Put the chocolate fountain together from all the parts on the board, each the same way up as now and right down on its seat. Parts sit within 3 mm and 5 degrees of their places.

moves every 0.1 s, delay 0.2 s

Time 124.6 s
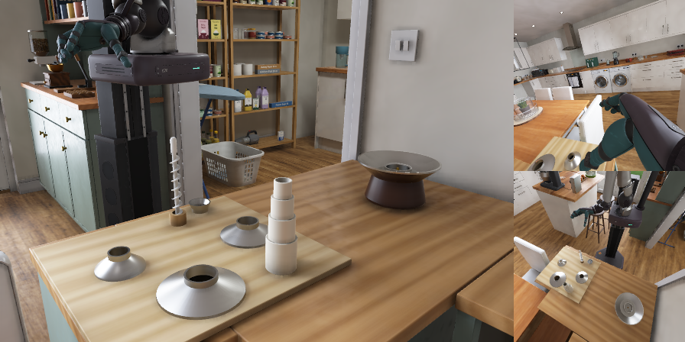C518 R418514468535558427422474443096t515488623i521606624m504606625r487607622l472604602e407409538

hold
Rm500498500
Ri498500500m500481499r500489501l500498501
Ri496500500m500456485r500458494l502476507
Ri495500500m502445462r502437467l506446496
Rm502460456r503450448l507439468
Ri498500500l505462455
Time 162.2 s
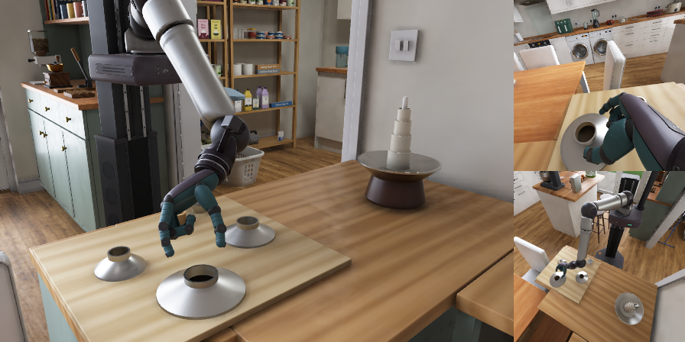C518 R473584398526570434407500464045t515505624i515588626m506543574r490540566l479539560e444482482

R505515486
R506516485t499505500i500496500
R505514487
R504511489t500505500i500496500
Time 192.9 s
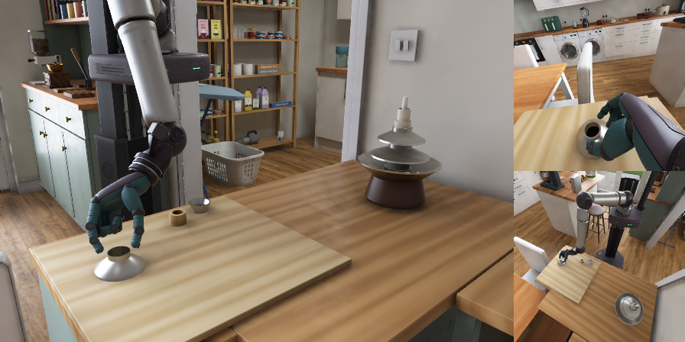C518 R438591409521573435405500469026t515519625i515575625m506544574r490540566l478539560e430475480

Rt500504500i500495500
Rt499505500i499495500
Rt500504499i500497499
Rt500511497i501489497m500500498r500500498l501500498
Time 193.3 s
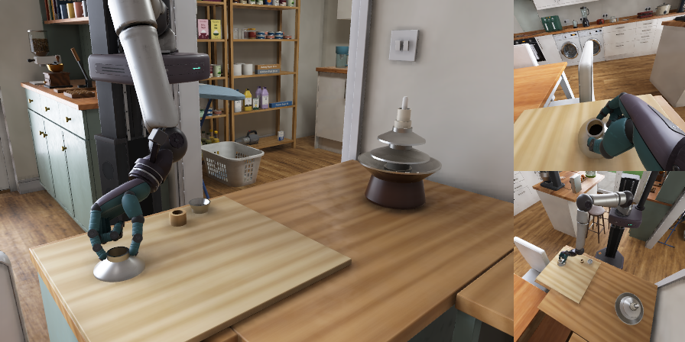C518 R438592407521573435405500469019t515523625i515570626m506543574r490540566l478539560e430477480

Rt502519495i503481495m500500497r500500497l501500497
Rt502521494i503479494m500500497
Rt502521494i503479494m500500497r500500497l501500497
Rm500500497r500500497
Rm500500497r500500497l500500498
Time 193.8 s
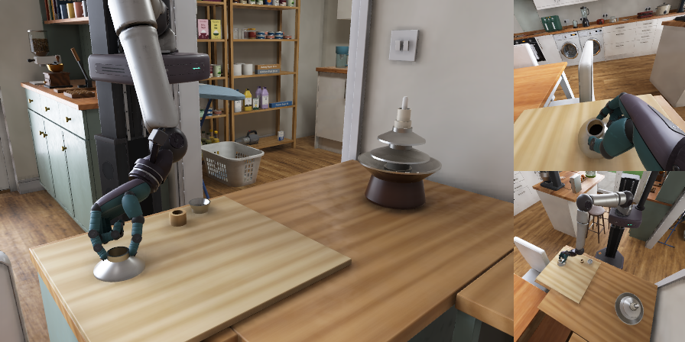C518 R438592407521573435405500469017t515524624i516569625m506544571r490540563l479539557e430477480

Rm500500497r500500497l500500498
R503494503
R509484507500499500500m500500497r500501497l500501498
R520475513500497500500
R532469520500493500500m500500497l500501498
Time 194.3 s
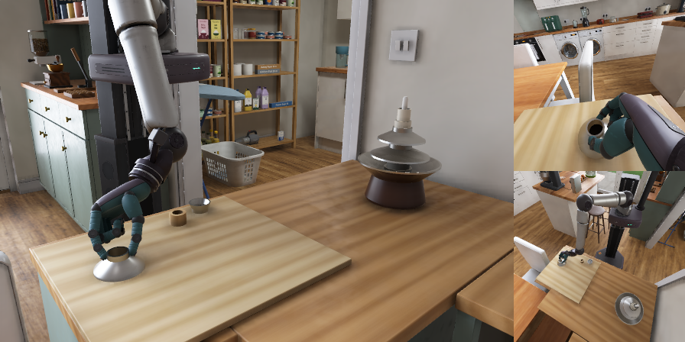C518 R439592408521573435405500469017t515524624i516569625m507544567r491540559l479539554e430475480

R543468526500489500500m500501498r499501498
R550468530500486500500
R553469533500485500500
R554470533500486500500m500501499r500502499l500501499
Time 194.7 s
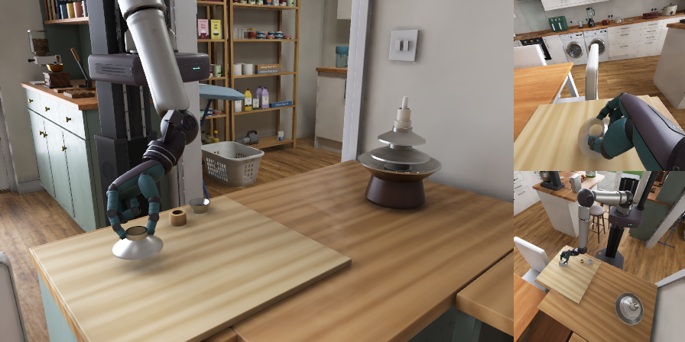C518 R450582414527573437408500461018t515524624i516569625m507544564r490541557l479541552e435465483

R555470534500487500500e516474514
R556471534500487500500
R555471534500487500500
R556471533500487499500
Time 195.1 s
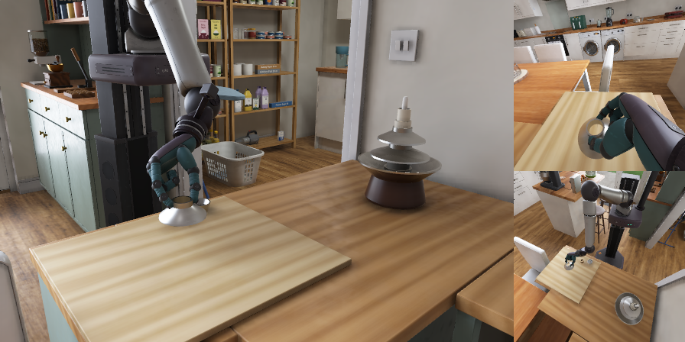C518 R469572425536573443415500447018t515524624i516569625m506545563r490543556l478542551e441456488

R555471533500487499500
R555471533500487500500
R555472534500487500500
R555472534500487500500
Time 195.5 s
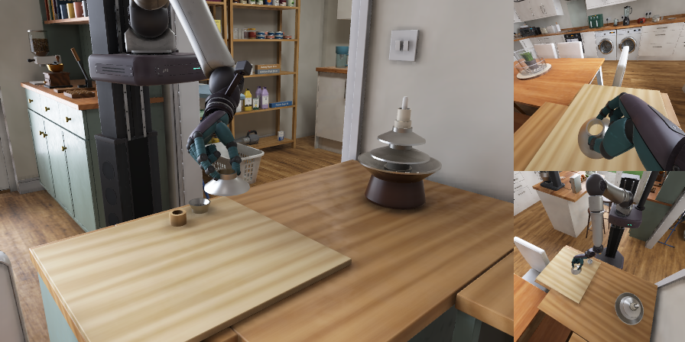C518 R488563436545573449424500435018t515524624i516569625m506545563r490543556l478542551e447448494

R556472534500487499500e515485517
R556472533500487500500e514486516
R556472533500487500500
R556472533500487500500
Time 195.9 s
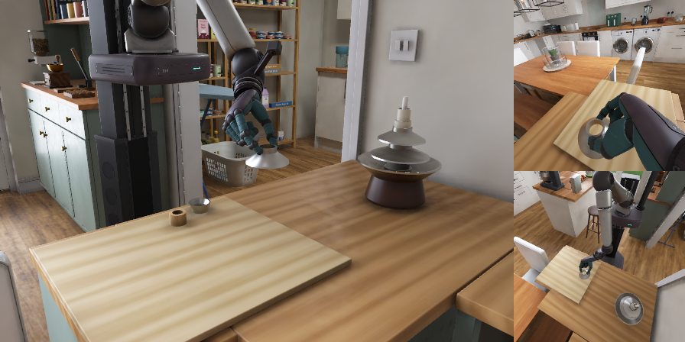C518 R507553447552573456435500424018t515524624i516569625m506545563r490543556l478542551e452442500

R556472533500487499500
R555472534500488499500
R555472533500488500500
R556473534500487500500
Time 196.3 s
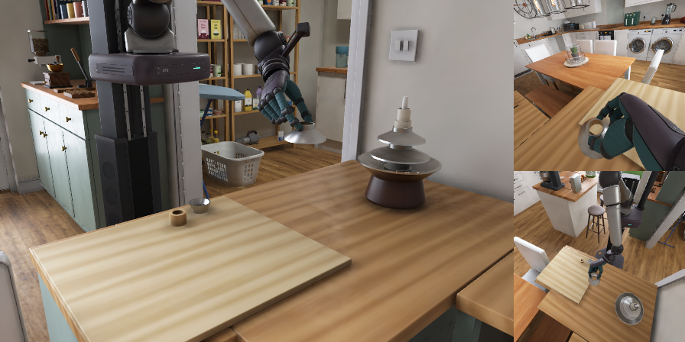C518 R526544458558573464447500415018t515524624i516569625m506545563r490543556l478542551e457438506

R556473533500487500500
R556473534500487499500e514500512
R555473533500487499500e514502510
R555473533500487499500
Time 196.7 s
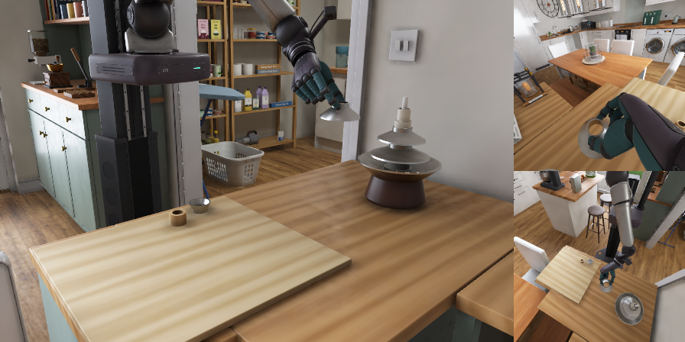C518 R546536470562574473460500408018t515524624i516569625m506545563r490543556l478542551e462436511

R555474533500487500500
R556475533500485500500
R553480531500485500500
R548486528500486499500
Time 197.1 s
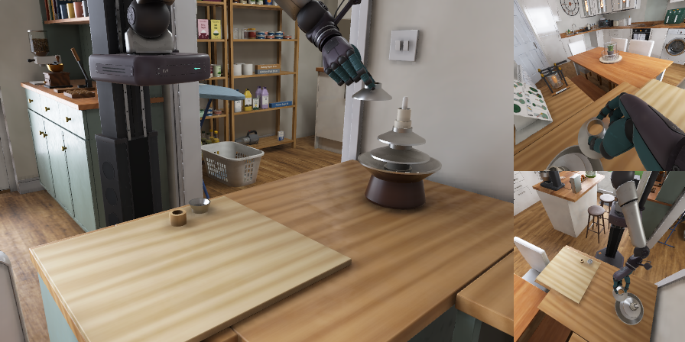C518 R565527481566573482474500404018t515524624i516569625m506545563r490543556l478542551e468437515

R539496524500490499500
R528507518500493499500
R518515512500495499500
R508519505
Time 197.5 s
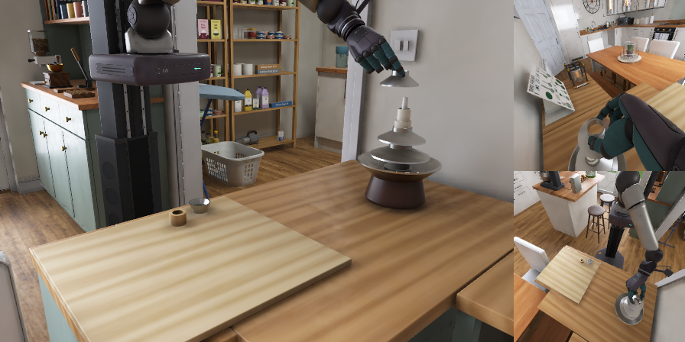C518 R581524491567573492488500401018t515524624i516569625m506545563r490543556l478542551e474441517

R502516502
R499510500
hold
hold
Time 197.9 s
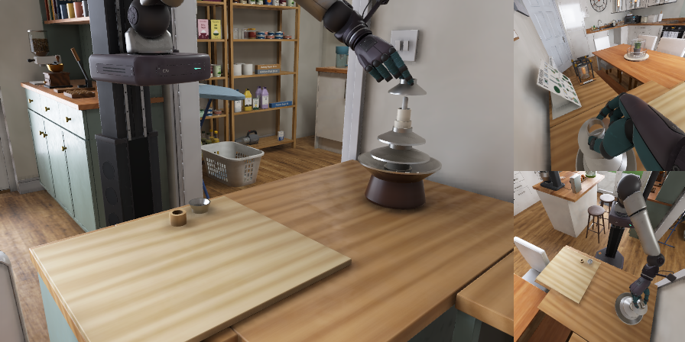C518 R585529493568573494492500400018t515524624i516569625m506545563r490543556l478542551e477445516

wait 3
R497499499t503521494
hold
R497499499
hold
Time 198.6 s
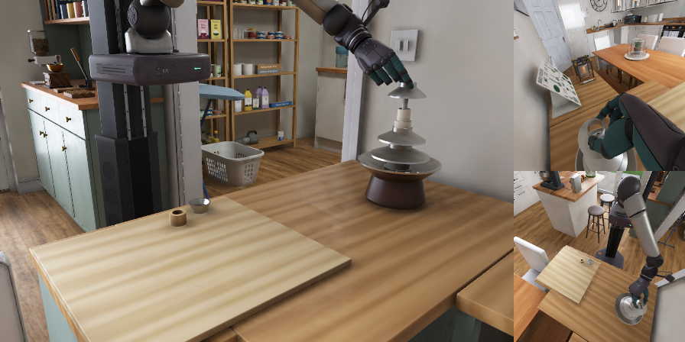C518 R585530493568573495491500400018t516524624i516569625m506545563r490543556l478542551e477445516

hold
R497507499
R497515499
R497521500
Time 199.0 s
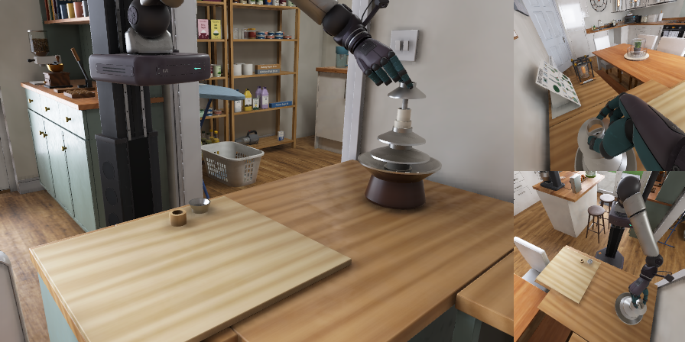C518 R584530493568573494491500400018t516524624i516569625m506545563r490543556l478542551e477445516

R498521500
R498517500
R498514500
R498508500
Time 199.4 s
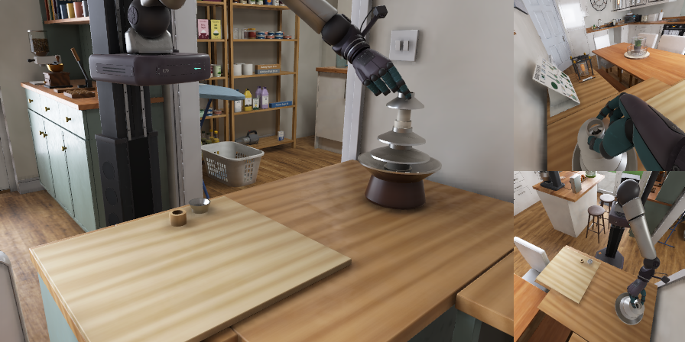C518 R584538493568573495491500400018t516524624i516569625m506545563r490543556l478542551e479449515

hold
hold
hold
R498501500
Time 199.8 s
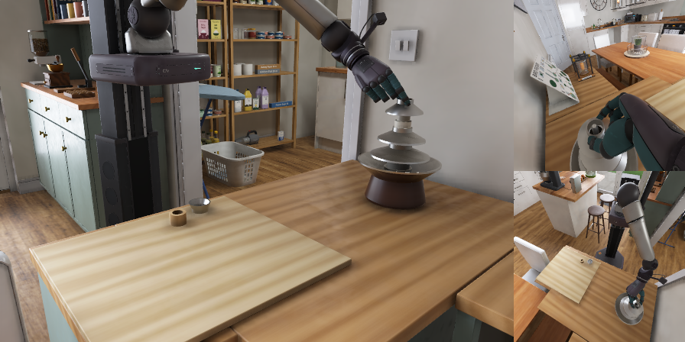C518 R584540493568573494491500400018t516524624i516569625m506545563r490543556l478542551e480450515

R499503500
R499505500
R499506500
R498508500499500500500
R497510501498500501500
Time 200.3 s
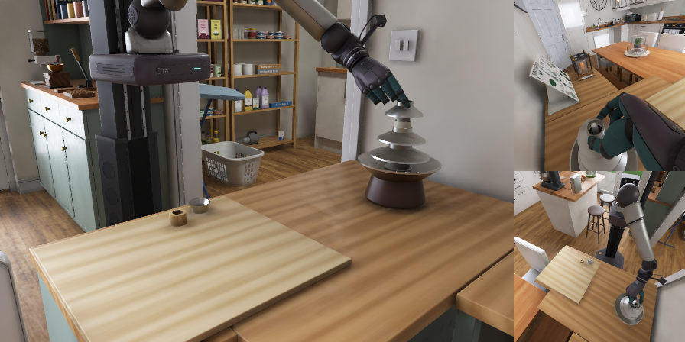C518 R584541493568573494491500400018t517524624i516569625m506545563r490543556l478542551e480451515

R497513501
R497514501498500501500t499521494
R498513500
Rt496521494i502479493
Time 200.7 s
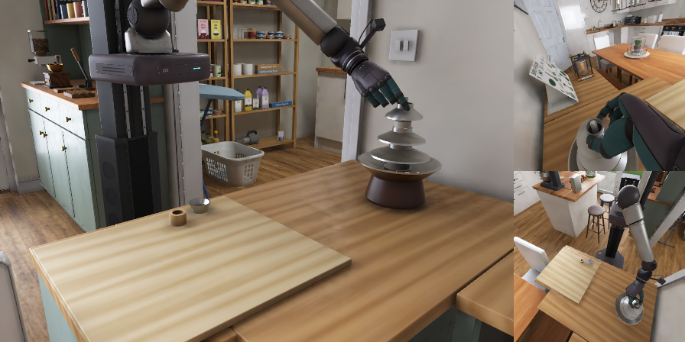C518 R584543493568573493492498400018t520524624i516569625m506545563r490543556l478542551e482452516

hold
hold
hold
R498512500e502509496
R498516501
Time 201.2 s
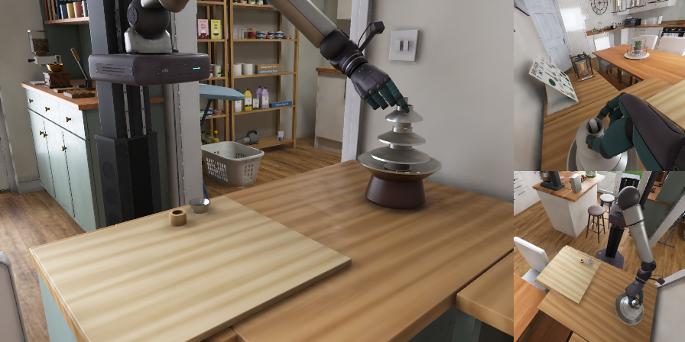C518 R584544493568573492492497400018t520524624i516569625m506545563r490543556l478542551e482453516

R498520501t494521494
R498520501500500501500
R498521501499500501500
R498520501
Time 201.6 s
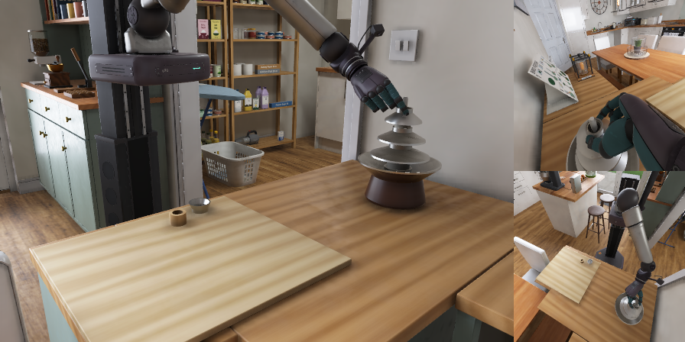C518 R584546493568572492492497400018t520524624i516569625m506545563r490543556l478542551e483456515

hold
Rt497522494
R498514501
hold
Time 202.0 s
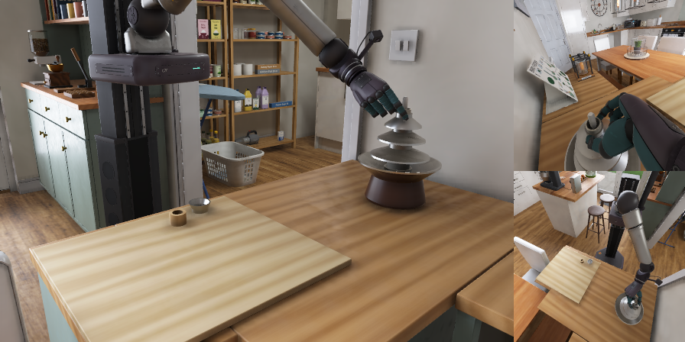C518 R584549493569572491491495400018t520524624i517569625m506545563r490543556l478542551e484457515

hold
R499509500t498511498i500489498
R499505500t499500500i499500500
R500502500t500498500i500502500
R500499500t499496500i500504500
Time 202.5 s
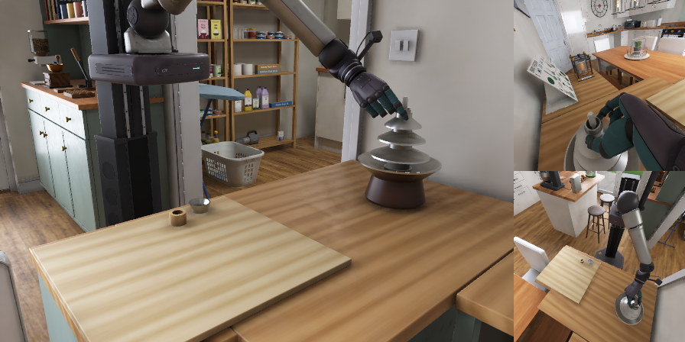C518 R584549493569572491492495400020t521523624i517570625m506545563r490543556l478542551e484457515

R499497500t498494500i500506500m500499503r500499502l500499501
Rt495494500i499507500m500499506r500497503l501498505
Rt494495500i498505500r500498506l500499504
R498498500t496499500i498502500m500500506r500499504l501498504
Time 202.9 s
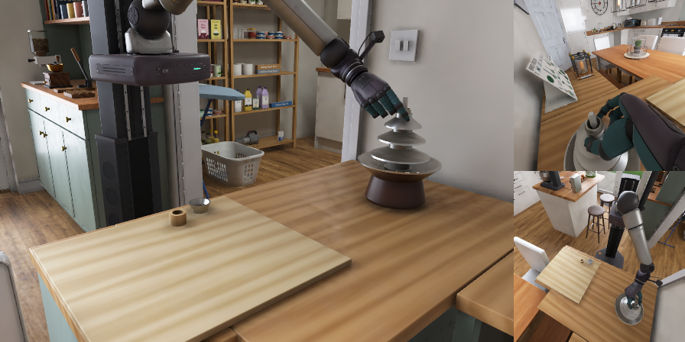C518 R584549493568573492492496400029t519517624i517576625m506544566r490542557l478540552e483456515

Ri499500500m500500505l500499504
Rm500499505r500500502l501499504
R494495500t500494500i500506500r500500502l500501503
R485487501r500500502l500500502
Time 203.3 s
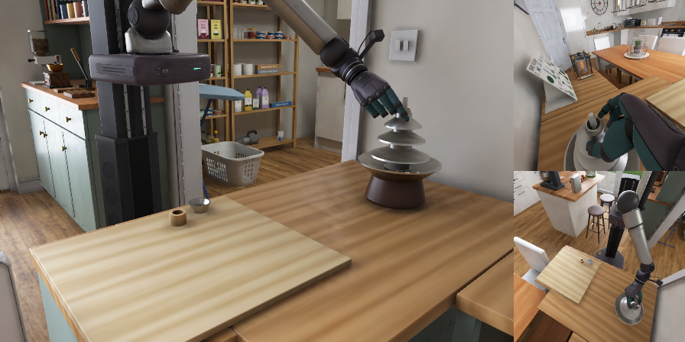C518 R584549493568573492492496400030t515515624i515578625m506544573r490540562l478539558e483456515

R475483500500503501500r500500502l500500501
R466485499500506502500r500500502
R458494498501511503500r500500502
R448505495501515503500
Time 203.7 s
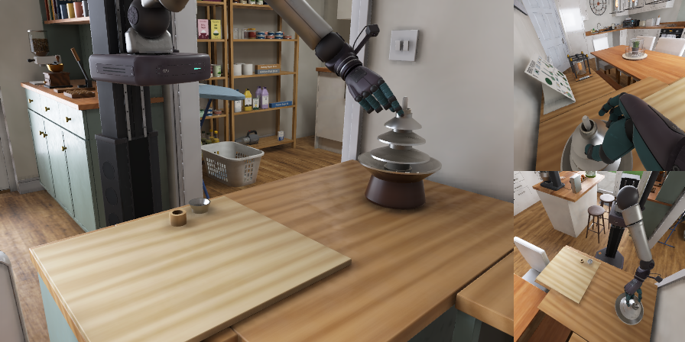C518 R578544493567574490489496401039t515510624i515584625m506543574r490540565l478539560e480450515

R440515493502519504500
R436521492502520504500
R435523492502521504500
R434525492502521504500
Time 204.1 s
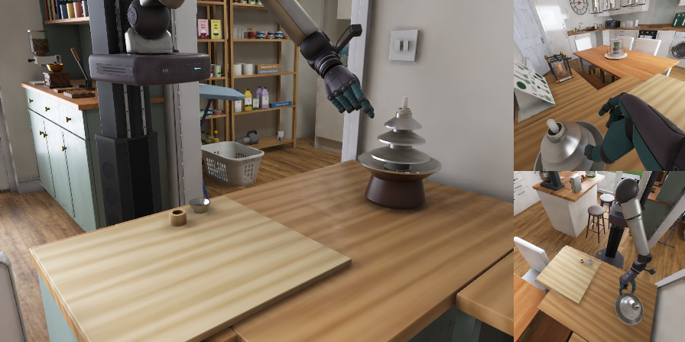C518 R559548491561576479470497405039t515509624i515584625m506543574r490540566l478539560e476446514

R434525492502521503500e494506489
R434526493502520503500
R434526493502521502500
R434525493501521501500
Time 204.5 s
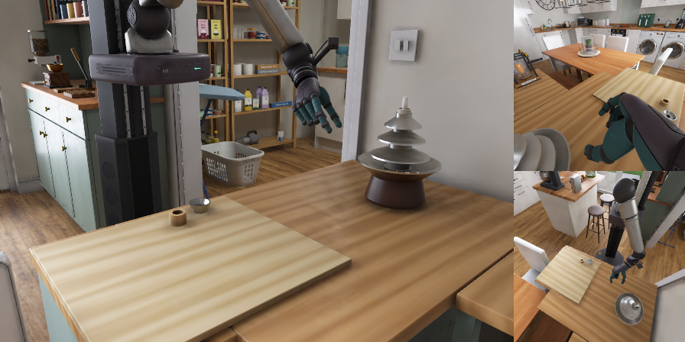C518 R537556488552579467449498414039t515509624i515584625m506543574r490540566l478539560e474447511

R434525493501521500500
R434525493500520500500
R434525494500520500500
R434525494500521499500
